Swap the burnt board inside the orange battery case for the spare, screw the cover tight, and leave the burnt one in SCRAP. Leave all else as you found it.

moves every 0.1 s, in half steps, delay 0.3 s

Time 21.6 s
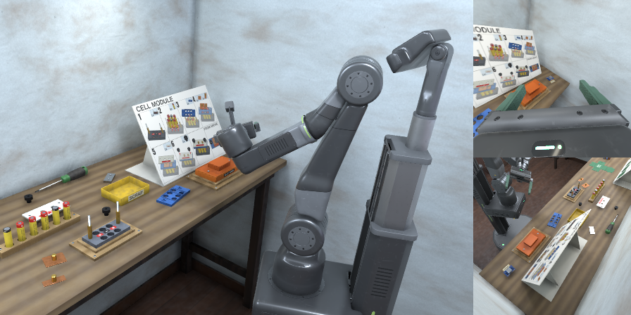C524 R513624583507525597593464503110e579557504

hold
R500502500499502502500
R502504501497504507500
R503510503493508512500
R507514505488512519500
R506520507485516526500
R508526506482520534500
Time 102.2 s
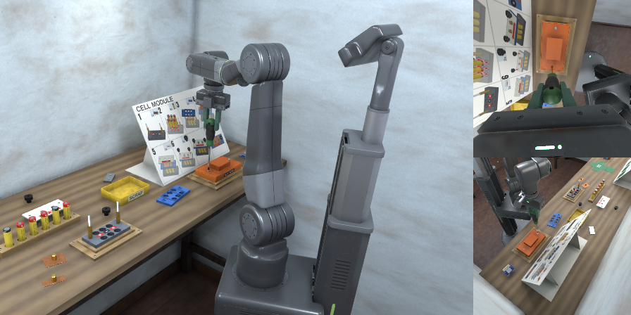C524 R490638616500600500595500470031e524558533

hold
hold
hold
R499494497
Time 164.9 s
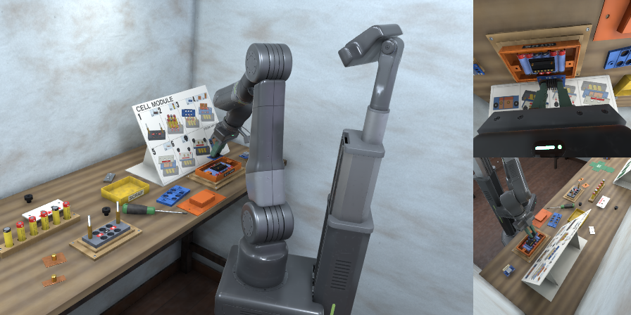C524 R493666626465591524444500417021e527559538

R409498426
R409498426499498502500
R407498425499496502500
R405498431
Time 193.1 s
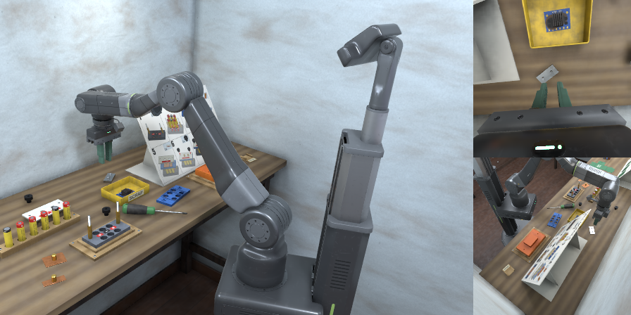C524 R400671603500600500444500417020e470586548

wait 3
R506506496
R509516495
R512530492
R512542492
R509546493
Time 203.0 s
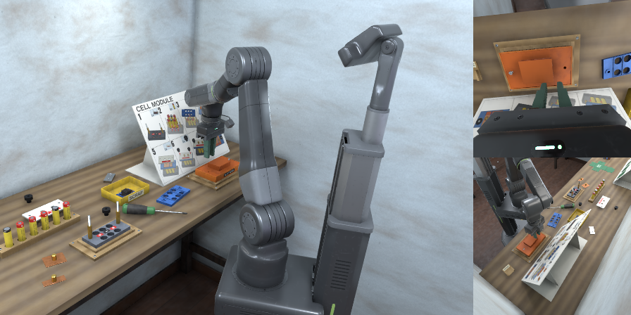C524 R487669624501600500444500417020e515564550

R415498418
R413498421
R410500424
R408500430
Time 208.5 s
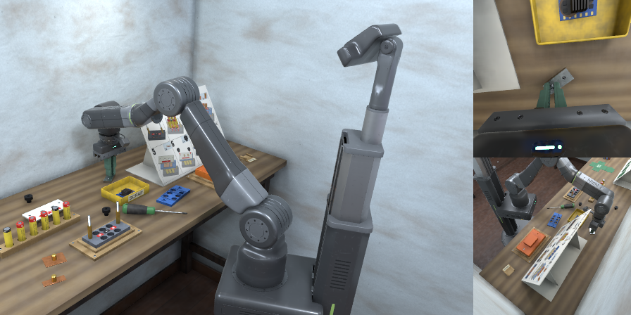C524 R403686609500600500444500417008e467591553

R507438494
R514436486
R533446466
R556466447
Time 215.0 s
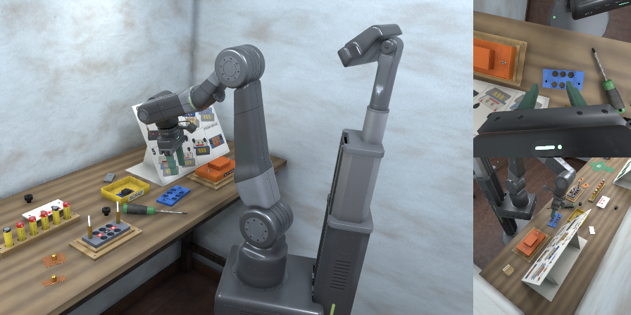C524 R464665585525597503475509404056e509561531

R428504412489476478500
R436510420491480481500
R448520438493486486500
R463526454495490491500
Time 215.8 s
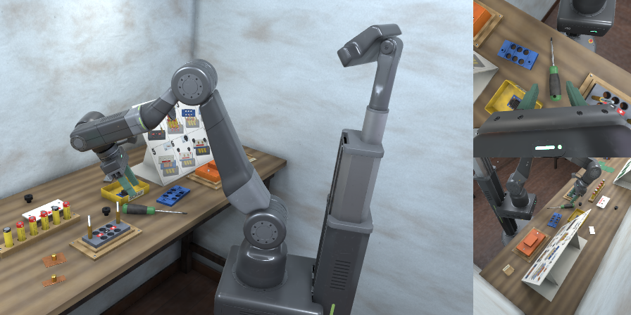C524 R436669553550587505508501400056e482571522

hold
hold
hold
hold
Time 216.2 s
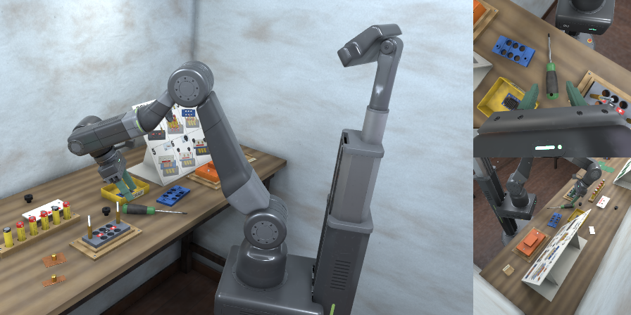C524 R435672551550587504508500400056e480572522

R502498501
hold
R502500501
R502500501
hold
R503500499
R504510500
R506524500
R508542501
R506556500
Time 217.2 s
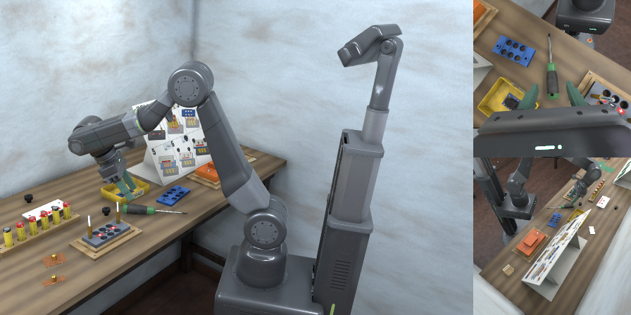C524 R435672551550587504508500400056e480572522

R504552502
R504542500
R503526499
R501512498
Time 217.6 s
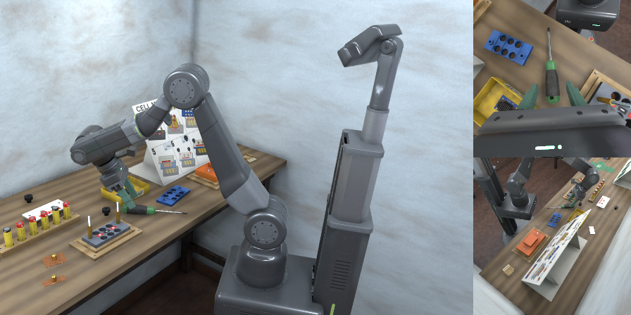C524 R436681551550587504508500400056e476575522

hold
R502500501
R502500501500502500472
hold
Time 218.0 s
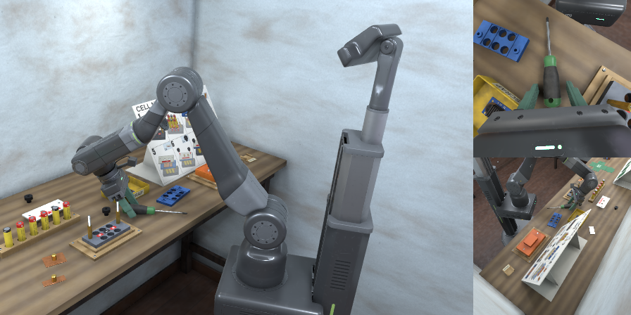C524 R436687551550587504508500400056e473577523

hold
hold
hold
hold
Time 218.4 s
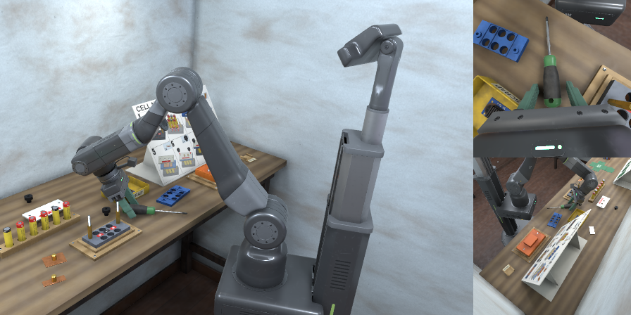C524 R436688551550586504507500400048e473577523

R503498499500498500494
hold
hold
R500498500
hold
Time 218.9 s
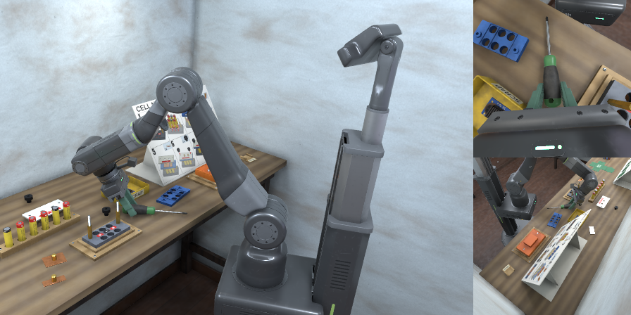C524 R436688551550587504508500400033e473577523

R502496501
R503488499
R503474499
R502454501
R503436503499500502500
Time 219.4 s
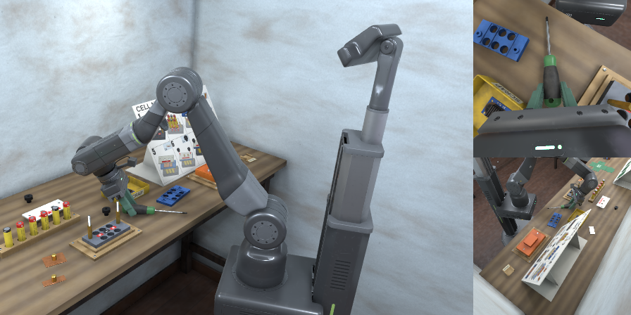C524 R436687551550587504508500400033e473577523

R505424509493492506500
R512420518487482512500
R524424531480470522500
R536428545474460531500
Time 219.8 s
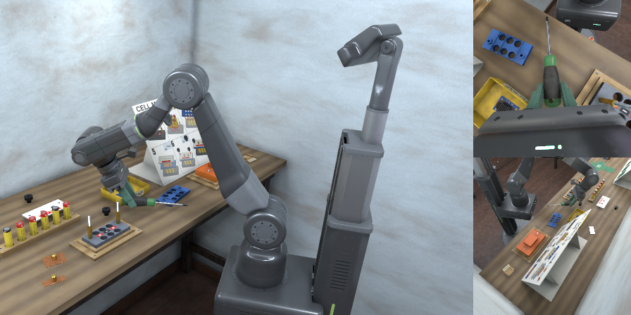C524 R436678552549587504508500400033e478573522

R553432556472452536500
R565436563475446540500
R578442569481444542500
R583452571483444541500
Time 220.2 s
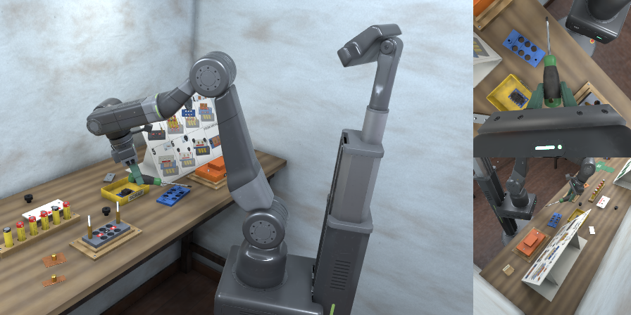C524 R441661558534594500531488406033e496564524

R579474567490454535500
R565500557496466526500
R544524540498478514500
R525536523500488506500
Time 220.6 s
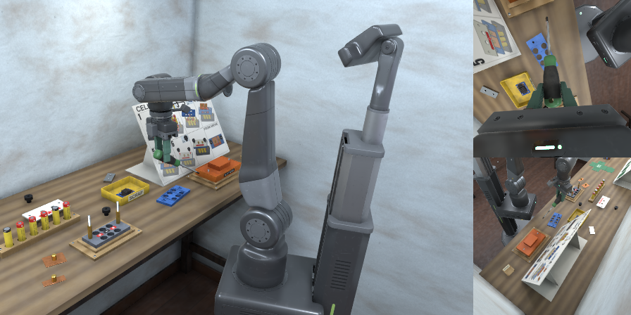C524 R458649574504600491570491429033e521557523

R511532511
R505522504
R502510501
hold
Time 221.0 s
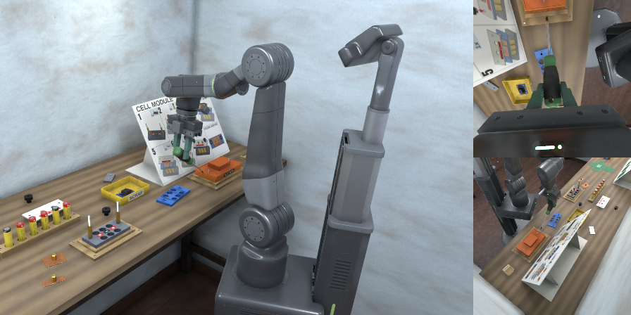C524 R468653583492599488582500443033e525557523

R501500498
hold
hold
hold
hold
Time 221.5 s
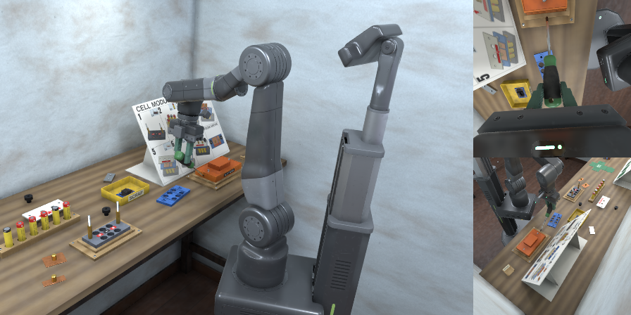C524 R469656584492599488583500444033e524557524

R499498497
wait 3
R507496509
R514492519
R521480528503500497500
R524468536506500496500
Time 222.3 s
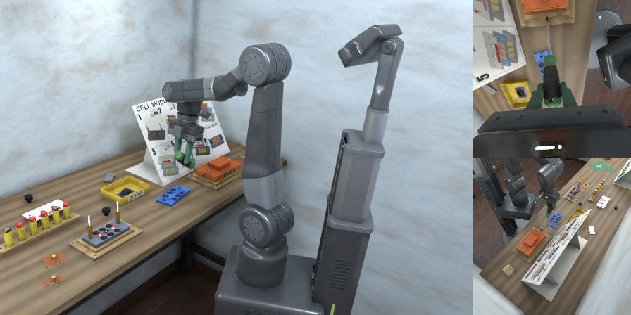C524 R469656584492599488583500444033e524557524

R528464542509500495500
R528464542509498495500
R530468543509500495500
R532474543509500495500
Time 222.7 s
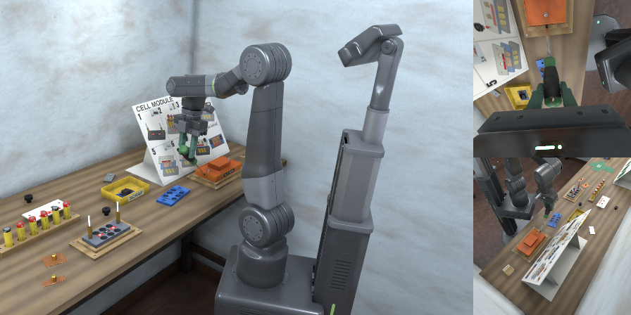C524 R473652590493599490582500443033e525557525

R533478546509500495500
R532482543507500494500
R527488539507500494500
R523492533506500496500
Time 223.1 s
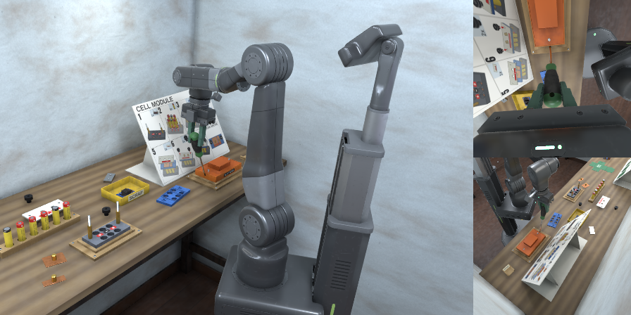C524 R479645600496600495583500444032e526557526

R519494527
R515496521
R510498513505500498500
R506498507
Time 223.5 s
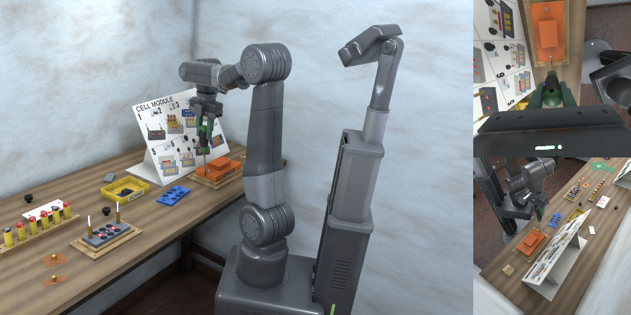C524 R485642608499600499583500444032e525557529

R503498503
R502498501
hold
R501498498501500498490
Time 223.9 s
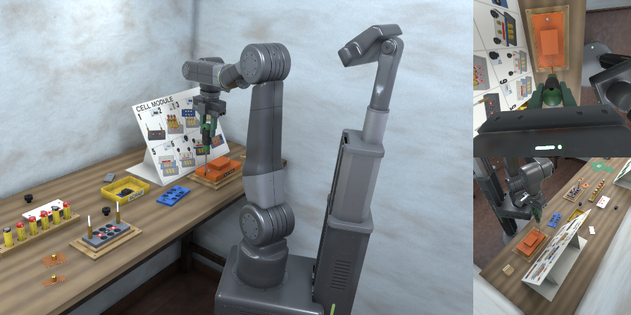C524 R488642612500600500583500444032e525558531

hold
hold
hold
R501498498502500501500
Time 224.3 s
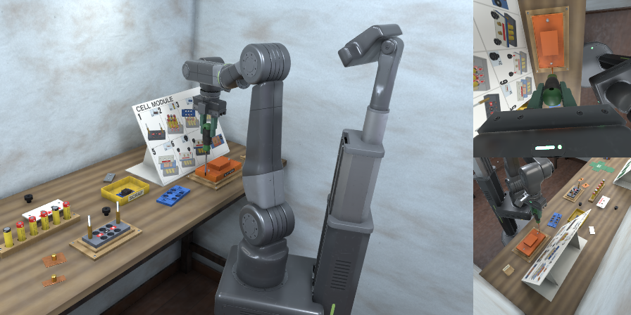C524 R488642612500600500583500444031e524558531

hold
hold
R499494497
R498488495
